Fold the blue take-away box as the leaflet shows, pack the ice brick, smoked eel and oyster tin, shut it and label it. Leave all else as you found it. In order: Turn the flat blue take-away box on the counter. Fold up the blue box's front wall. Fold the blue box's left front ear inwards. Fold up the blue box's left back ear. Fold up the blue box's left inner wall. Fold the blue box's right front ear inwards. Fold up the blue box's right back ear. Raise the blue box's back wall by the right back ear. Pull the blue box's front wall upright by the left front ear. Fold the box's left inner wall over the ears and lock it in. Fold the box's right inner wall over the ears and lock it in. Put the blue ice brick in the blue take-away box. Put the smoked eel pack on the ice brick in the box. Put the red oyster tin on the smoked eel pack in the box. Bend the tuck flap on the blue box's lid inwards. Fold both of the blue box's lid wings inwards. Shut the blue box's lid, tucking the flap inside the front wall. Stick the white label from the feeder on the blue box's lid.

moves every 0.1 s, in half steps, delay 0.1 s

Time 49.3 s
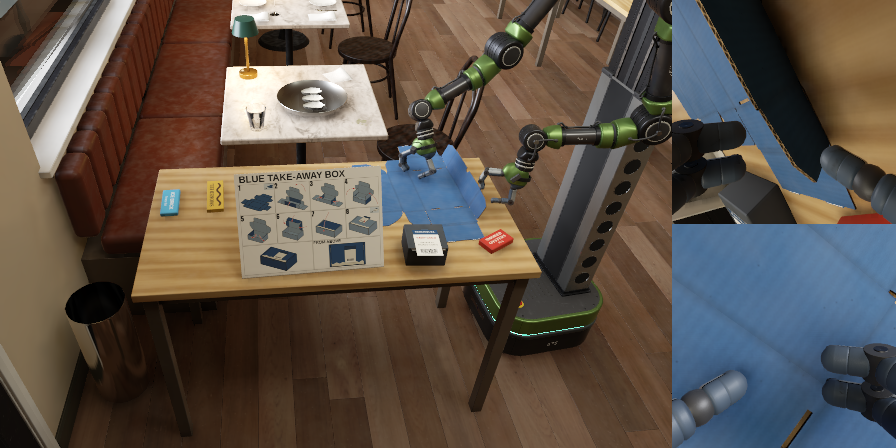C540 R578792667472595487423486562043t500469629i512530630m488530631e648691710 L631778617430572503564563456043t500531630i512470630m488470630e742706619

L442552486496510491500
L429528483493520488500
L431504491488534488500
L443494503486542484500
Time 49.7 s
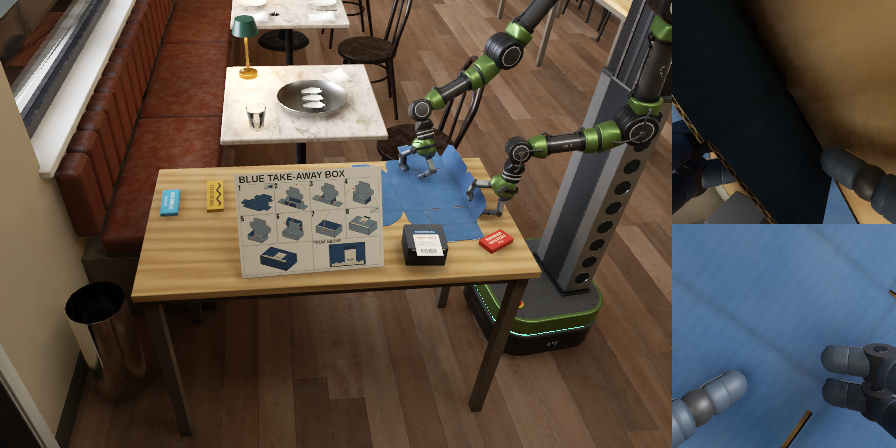C540 R578792666472595487423486562043t500469629i512530630m488530631e649691710 L622787615434575504564559451043t500531630i512470630m488470630e730708620

L454488514486548484500
L456486524486550484500
L453486542486554484500t500500499
L449484564489558485500
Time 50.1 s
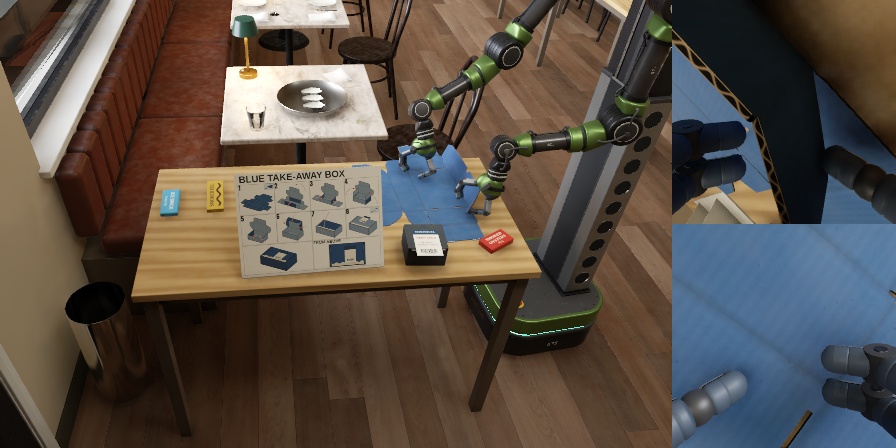C540 R578792666472595487423486562043t500469629i512530630m488530631e649691710 L614786617443581514554549432044t500531630i512470630m488470630e719708620

L461490585492554486500
L478496595493546488500
L502508595492538491500
L523514588493530494500t500499500
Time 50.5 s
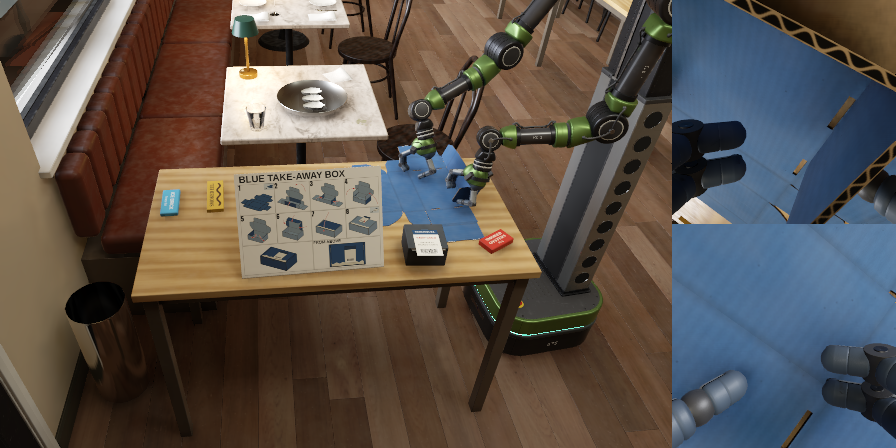C540 R578792666472595487423486562043t500469629i512530630m488530631e649691710 L608785629456586525534541415045t500532629i512470630m488470630e709707621

L538520571495520498500
Rt500484506 L543520553
L532516532500504500500
L514508511
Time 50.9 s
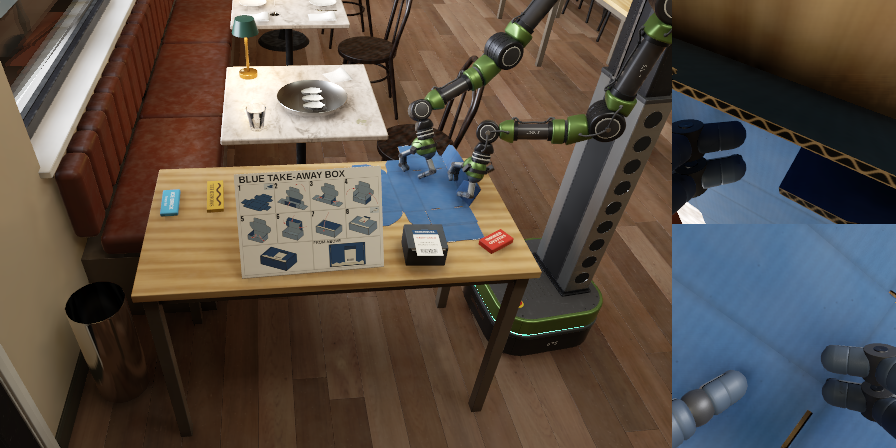C540 R578792666472595487423486562043t500469629i512530630m488530631e649691710 L613787642461588527522537410044t500531629i512470630m488470630e710707623

L483492486503494501500
L458476459504488500500
L452460431506480504500
L466454417507478506500
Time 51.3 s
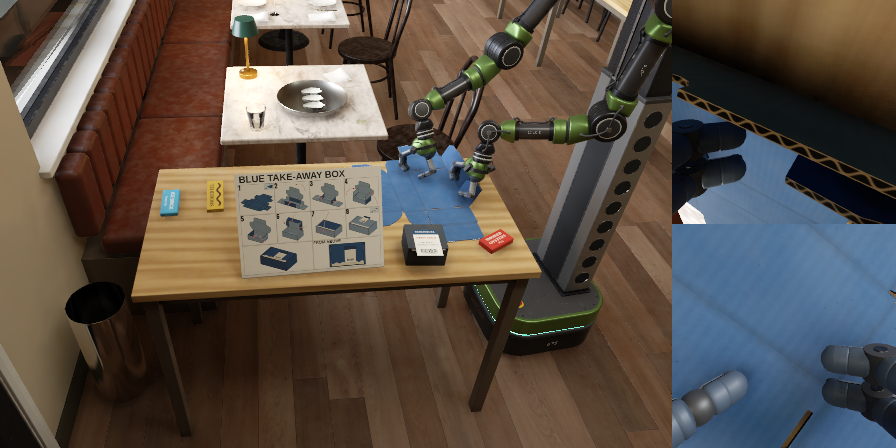C540 R578792666472595487423486562043t500470629i512530630m488530631e649691710 L612787642461588527524538411044t500531629i512470630m488470630e710707623

L494452422498496510500
L518456437487520515500
L536458452479540518500
L541458458478546519500
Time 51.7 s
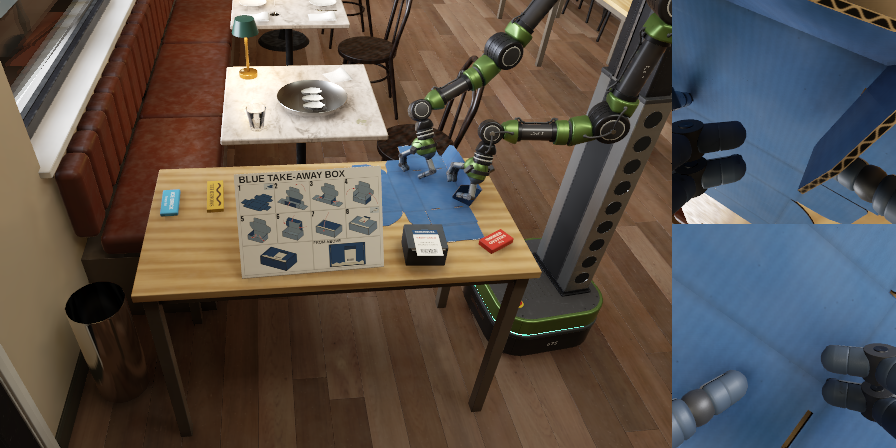C540 R578792666472595487423486562043t500470629i512530630m488530631e649691710 L609779629456586526526540412044t500531629i512470630m488470630e713708621

L542444457487536515500
L542434456497522508500
L531444467502510504500
hold
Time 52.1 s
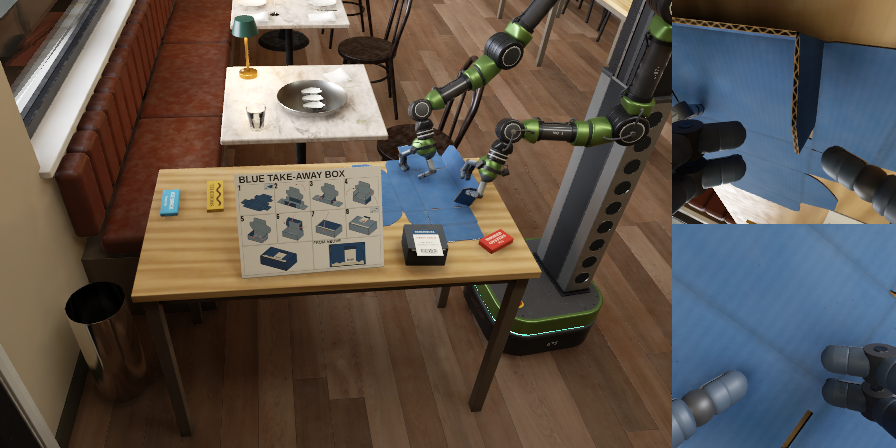C540 R578792666472595487423486562043t500470629i512530630m488530631e649691710 L616770622454584528502533406044t500531629i512470630m488470630e726708620

hold
L500498500
hold
hold
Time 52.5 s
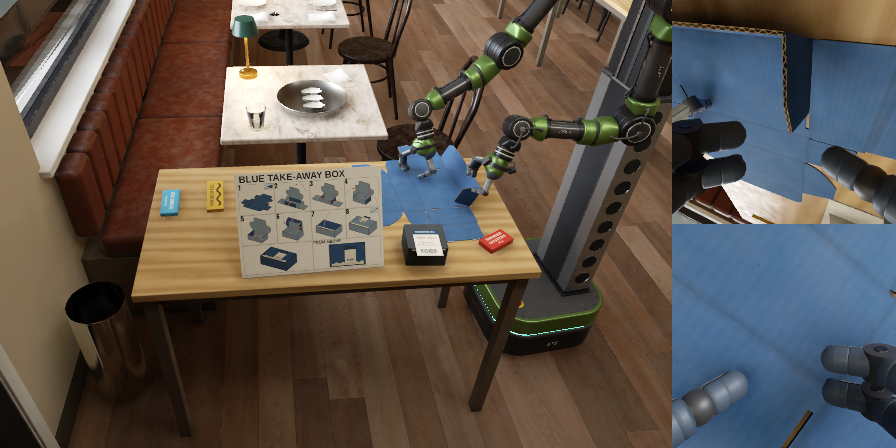C540 R578792666472595487423486562043t500470629i512530630m488530631e649691710 L618766620454584530501534406044t500531629i512470630m488470630e729708620

L455526476505502496500
L409554452510504493500
L374574433515504489500
L366578428515504489500
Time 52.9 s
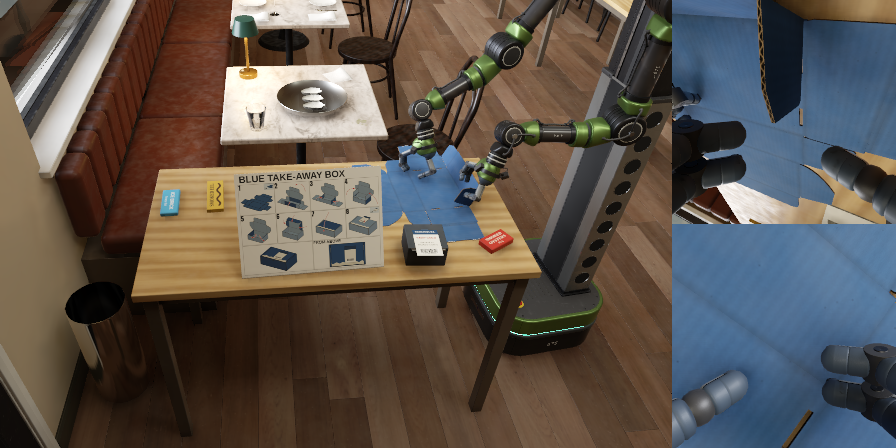C540 R578792666472595487423486562043t500470629i512530630m488530631e648691709 L609771615457584533500537407044t500531629i512470630m488470630e722708620

L371572430515504489500
L382566436513504490500
L408560449509504492500
L444556472
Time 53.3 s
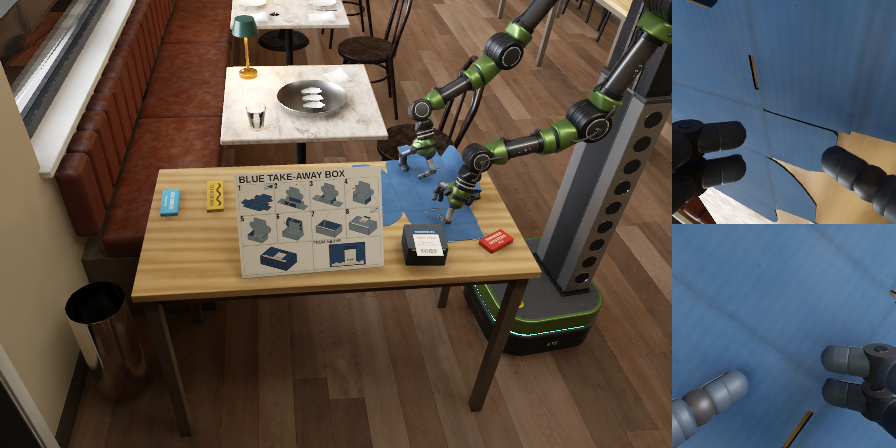C540 R578792666472595487423486562043t500470629i512530630m488530631e649692710 L588783605463583542500545411044t500531629i512470630m488470630e693703614

L475546498501500497500
L491530519
L495512528
Rt500483506 L495502528
